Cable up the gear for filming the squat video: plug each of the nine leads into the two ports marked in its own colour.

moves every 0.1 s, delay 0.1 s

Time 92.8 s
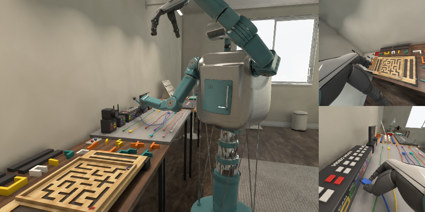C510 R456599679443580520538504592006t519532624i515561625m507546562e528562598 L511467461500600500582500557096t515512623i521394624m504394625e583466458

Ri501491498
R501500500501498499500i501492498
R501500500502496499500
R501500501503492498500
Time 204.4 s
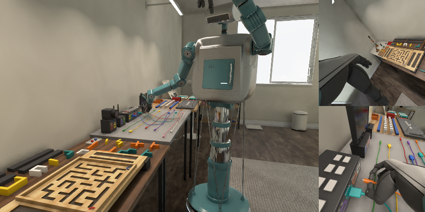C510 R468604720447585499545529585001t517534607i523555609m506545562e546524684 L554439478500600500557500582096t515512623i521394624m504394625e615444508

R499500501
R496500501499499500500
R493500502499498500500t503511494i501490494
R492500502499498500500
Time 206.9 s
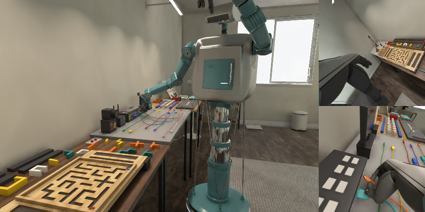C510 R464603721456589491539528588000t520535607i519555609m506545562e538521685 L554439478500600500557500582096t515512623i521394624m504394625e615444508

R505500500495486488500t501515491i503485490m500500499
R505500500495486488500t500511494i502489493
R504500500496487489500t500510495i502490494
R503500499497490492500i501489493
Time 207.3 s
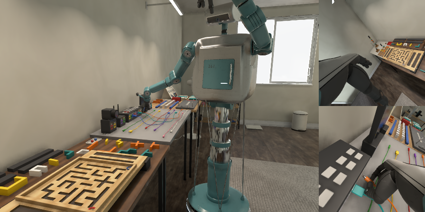C510 R467603720475594478526529592000t519535607i522555609m506545561e534518686 L554439478500600500557500582096t515512623i521394624m504394625e615444508

R502500499498494495500
R501500500499497497500
hold
hold
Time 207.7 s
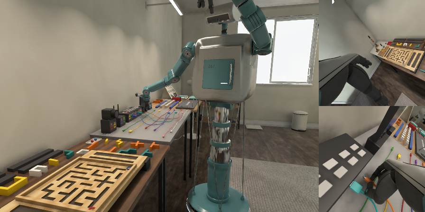C510 R467603720481595474522530593000t519535607i519555609m506545561e533517686 L554439478500600500557500582096t515512623i521394624m504394625e615444508

hold
hold
hold
hold
hold
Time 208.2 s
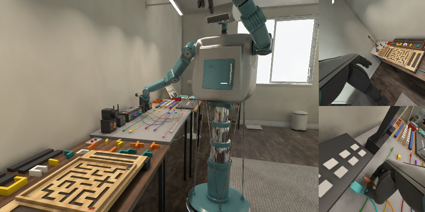C510 R467603720481595474522530593000t519535607i519555609m506545561e533517686 L554439478500600500557500582096t515512623i521394624m504394625e615444508

R499499501
R498498502
R495497502
R495498502
R495499502
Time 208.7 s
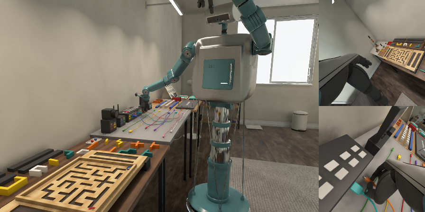C510 R466602721481595474522530593000t519535607i519555609m506545561e531516686 L554439478500600500557500582096t515512623i521394624m504394625e615444508

R495500502501500501500
R496501501501499503500
R497501501501499505500
R497501501502500506500
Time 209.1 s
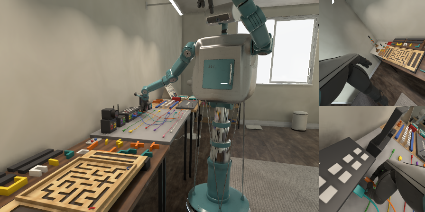C510 R465602721479594475520529593000t519535607i519555609m506545561e531517686 L554439478500600500557500582096t515512623i521394624m504394625e615444508

R497502500502500506500t501512493m500500501
R497502500501500505500t502514492i503487491
R497501500501500504500t502516490i503485489
Rt503518489i504483488
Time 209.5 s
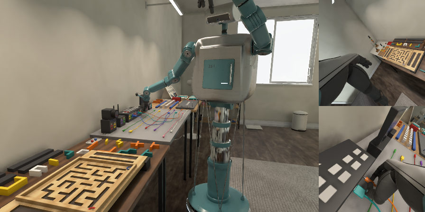C510 R464603722471593478518528594000t518535607i519555609m506545562e534518686 L554439478500600500557500582096t515512623i521394624m504394625e615444508

Rt503520487i505481486
Rt503522486i505480484
hold
hold
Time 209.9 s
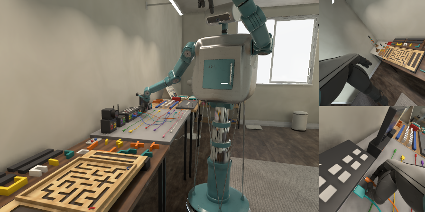C510 R464603722471593478518528594000t518535607i519555609m506545562e535518686 L554439478500600500557500582096t515512623i521394624m504394625e615444508

R497499500500501502500t504526481i506476479
R497499500500502503500t504527480i506475478e502498502
R496498499501503505500t504528480i507474478
R496498499501504506500
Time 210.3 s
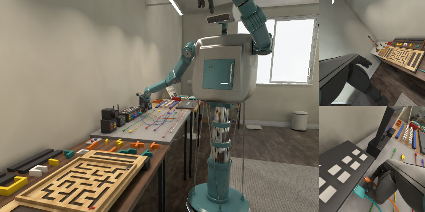C510 R464603721465592480520528594000t518536607i518555609m506545562e536518687 L554439478500600500557500582096t515512623i521394624m504394625e615444508

R495498499501504506500i507474477
R494498500501503505500
R493497500501503505500
R493497500501502504500
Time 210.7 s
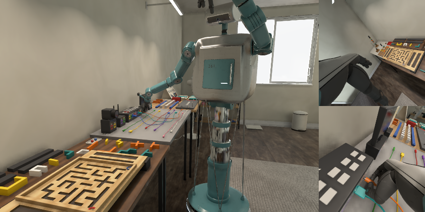C510 R463603721459590483523528593000t517536607i518555610m506545562e539520686 L554439478500600500557500582096t515512623i521394624m504394625e616444508

R493497500500501503500
hold
hold
hold
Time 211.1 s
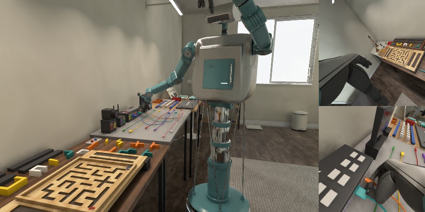C510 R463603722458589483523529593000t517536607i518555610m506545562e539520686 L554439478500600500557500582096t515512623i521394624m504394625e616444508

hold
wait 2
R493497500501500503500
R492497500501501504500
R491496500501501505500
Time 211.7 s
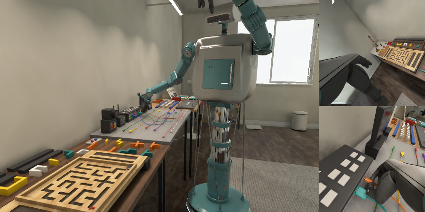C510 R463603722456588484523528593000t516536607i518555610m506545562e540520686 L554439478500600500557500582096t515512623i521394624m504394625e615444508

R490496500501501506500
R490496500501501505500
R489496500501500504500
hold
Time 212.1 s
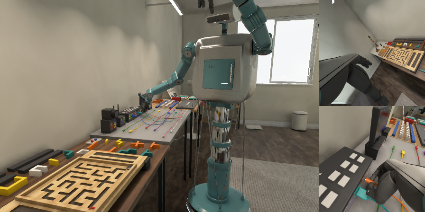C510 R462603722451586486524528593000t515536607i518555610m506545562e541522685 L554439478500600500557500582096t515512623i521394624m504394625e616444508

R490496500500500502500
hold
hold
hold
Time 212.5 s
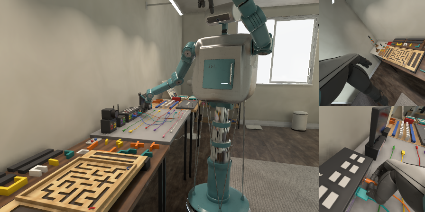C510 R462603722450586487524528593000t515536607i518555610m506545562e541522685 L554439478500600500557500582096t515512623i521394624m504394625e615444508

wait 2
R495499501t504515491i504484490
R500501501t500501500i500499500
Rt500499500i500501500
R500501500t500498500i500502500
R501501499503500500500t500498500i500502500
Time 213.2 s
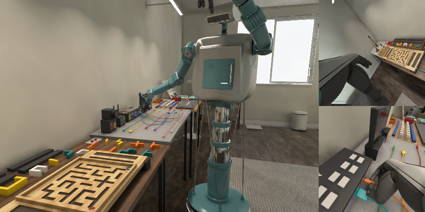C510 R462603722449585486523528593001t514534607i518557610m506545562e542522685 L554439478500600500557500582096t515512623i521394624m504394625e615444508

R503501499506501501500t500497500i500503500
R506501497510502502500t501492499i499509498m500499504
R508501496513503502500t502492500i499507498m500498507
R508501496514503503500t502493500m500499508
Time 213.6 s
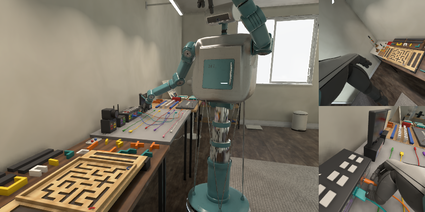C510 R464603722448585497524519595009t515529606i518563609m506544565e546525683 L554439478500600500557500582096t515512623i521394624m504394625e615444508

R507500497514502503500t502497500i500500499m500500506
R506499497512502502500t501503500m500500505
R504500497509501501500t500505499m500500502
R502500499t500504500m500500502
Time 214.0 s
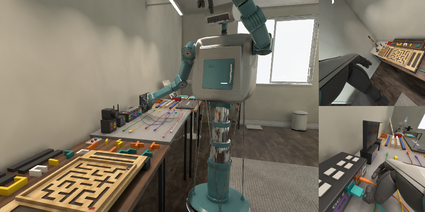C510 R466603721445583514527502596012t518527606i518565608m506543573e548529679 L554439478500600500557500582096t515512623i521394624m504394625e616444508

hold
hold
Rt500502500
R500500500
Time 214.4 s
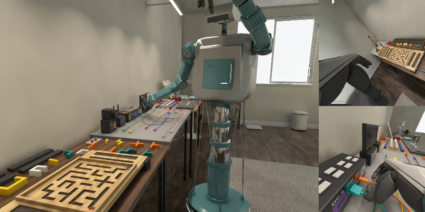C510 R467603721445582516527500596010t518529607i518565608m506543574e548529679 L554439478500600500557500582096t515512623i521394624m504394625e615444508

Rt499501500
hold
hold
Rt500504499i501495500
Rt500504500
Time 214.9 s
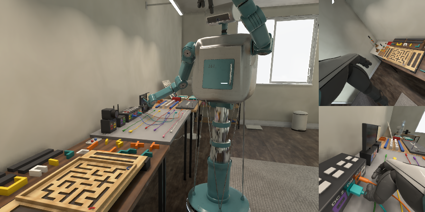C510 R467603721445582516527500596008t518531607i518563608m506543574e548529679 L554439478500600500557500582096t515512623i521394624m504394625e615444508

Rt500504500i501495500
Ri500495500
Ri500495500
Rt500503499i500495500
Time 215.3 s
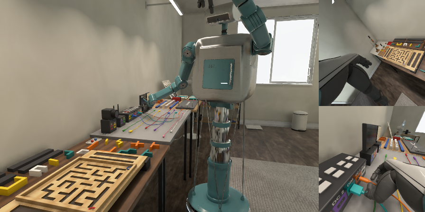C510 R467603721445582516527500596001t518534607i518557608m506543574e548529679 L554439478500600500557500582096t515512623i521394624m504394625e616444508

Rt500503500i501495500
Rt500503500i501495500
Rt500503500i500501500
Rt500503500
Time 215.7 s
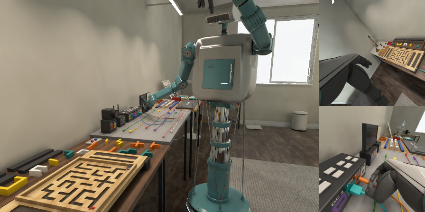C510 R467603721445582516527500596000t518537607i519552608m506543574e548529679 L554439478500600500557500582096t515512623i521394624m504394625e615444508

R499500500501500501500t500504500
R498499500t500500499i500499500e497498502
R496499500t501507495i502492495m500500499
R494499501t501509494i502489494m500500497
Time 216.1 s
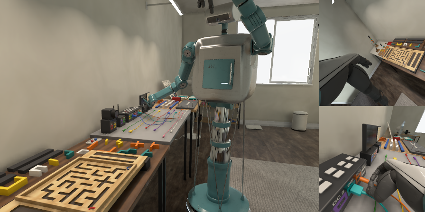C510 R466603721444582516527499596000t518541605i520552606m506544573e547528679 L554439478500600500557500582096t515512623i521394624m504394625e616444508

R493499500
R494499501499501500500t501509495i501492496m500500497
R494499501i502491495m500500497
R494499500500502500500t502510494m500500497
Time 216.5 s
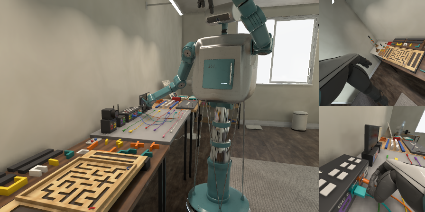C510 R463602722445582516528500596000t517541605i519551606m506544570e545528679 L554439478500600500557500582096t515512623i521394624m504394625e615444508

R496498500500502500500t502511494i502490494m500500497
R496498500500502500500t502510495i502491495m500500497
R497500500500502500500t501505497i501495498m500500497
Rt500501499i500499500m500500497
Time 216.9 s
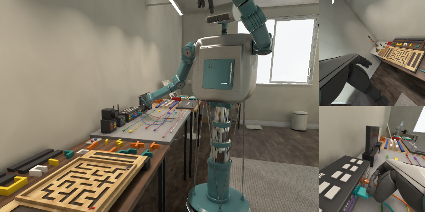C510 R462601722445582518530500595000t517541606i519551607m506544566e543528678 L554439478500600500557500582096t515512623i521394624m504394625e616444508

Rt500500499i501500500
Rm500501500
Rm500500502
Rt501504498i500496498m500500503
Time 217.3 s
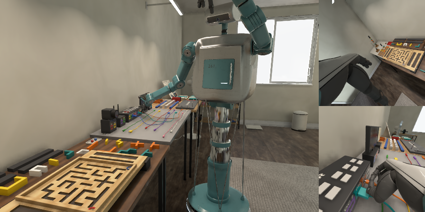C510 R462602722445582518531500595000t517540605i520552607m506544565e543528678 L554439478500600500557500582096t515512623i521394624m504394625e615444508

Rt502512494i502489493
Rt502510495i501491494m500500502
Rt501502498i500500497m500500502
Rt500492501i499510500m500501504
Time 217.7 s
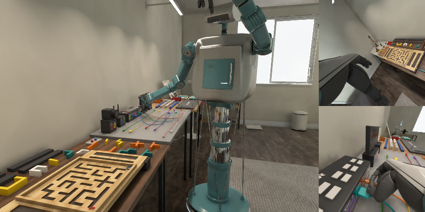C510 R462602722445582518531500595000t517541605i519551607m507544568e543528678 L554439478500600500557500582096t515512623i521394624m504394625e616444508

Rt500488503i498513501m500501504
Rt500487505
Rt499490503m500500502
Rt499492501
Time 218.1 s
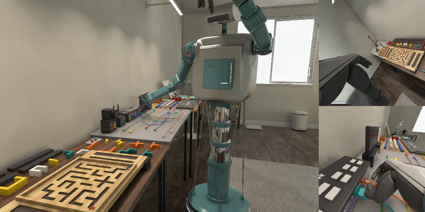C510 R462601722445582518531500595008t518531607i518564608m507545572e543528678 L554439478500600500557500582096t515512623i521394624m504394625e615444508

Rm500500501
Rm500499501
R499501499498500501500
R500501500495500502500t498497501m500499501
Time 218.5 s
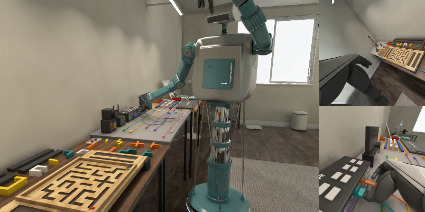C510 R462601722444581517531501595012t518527606i518564608m507544573e543528678 L554439478500600500557500582096t515512623i521394624m504394625e615444508

R500500500493500502500
R500500500492500502500t498499500
R500499500492500503500
R501499500491500503500t499501500
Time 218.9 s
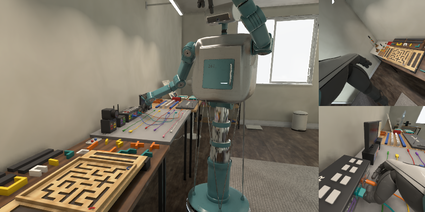C510 R462601721442581508531513594012t517527606i518564608m507543574e545527680 L554439478500600500557500582096t515512623i521394624m504394625e615444508

R502499500491499502500t500501500
R502500500491499501500t501502500
R502501500491500501500t501502500
R502502499491500501500
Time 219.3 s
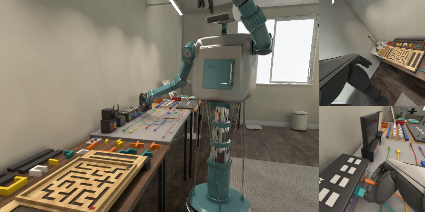C510 R463601721440580497530527592010t517528606i518564608m507543574e547525683 L554439478500600500557500582096t515512623i521394624m504394625e616444508

R503502499491499502500
R503502500493499501500
R502503500495500501500
R500504500
